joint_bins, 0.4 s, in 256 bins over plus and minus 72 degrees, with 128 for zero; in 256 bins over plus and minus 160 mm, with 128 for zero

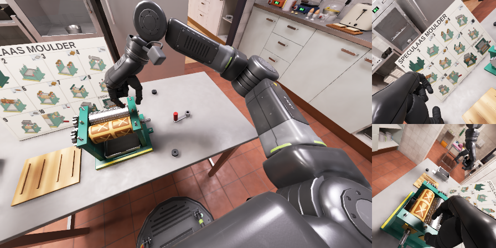R joints 98 28 -69 93 106 -77 -22, 471 -1 980, -2 0 -100, 1 100 0, 18, tips 15 24 124, 15 70 126, 6 43 74, -10 40 66, -21 39 59. L joints 140 73 -114 102 94 -68 18, 512 378 1013, 0 0 -100, -98 19 0, 17, tips 17 -24 106, 17 -69 107, 6 -44 74, -10 -40 66, -21 -40 59. Torso joints 191. Base. Camera 141 -31 1265, 53 -29 -80, -40 -91 6

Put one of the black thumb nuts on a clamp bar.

130 128 130 127 131 125 128 72 128 123 128 128 134 128 128 128 128 128 128 128 128 128 128 128 128 128 128 128 128 128 47 128 128 128 128 128 128 128 128 128 128 128 128 128 128 128 128 128 128 128
